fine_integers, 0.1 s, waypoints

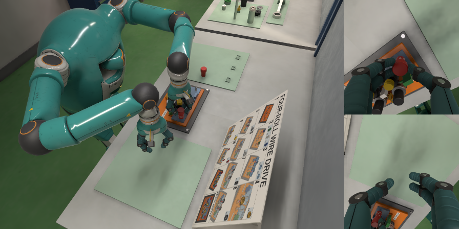R 504 -296 114, 1 1 -100, -87 -49 -1, 28, tips 0 -23 145, 12 22 146, -12 22 146. L 502 -88 72, -1 1 -100, -62 -78 0, 21, tips 0 19 145, 12 -20 146, -12 -20 146. Base. Camera 768 -661 786, -31 57 -76, 91 41 -6
50397,-29646,11419,-27027,15843,-77,2844,0,-2345,14533,1152,2222,14632,-1151,2196,14646,50188,-8836,7202,-29640,10298,118,2138,0,1857,14544,1151,-1995,14628,-1152,-1986,14646,0,0,0

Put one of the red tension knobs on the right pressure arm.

50388,-29046,12019,-27027,15843,-75,3470,0,-2661,14531,1152,2546,14631,-1151,2520,14645,50203,-8850,7203,-29663,10311,123,2100,0,1957,14544,1152,-2095,14628,-1151,-2086,14646,-11,34,3
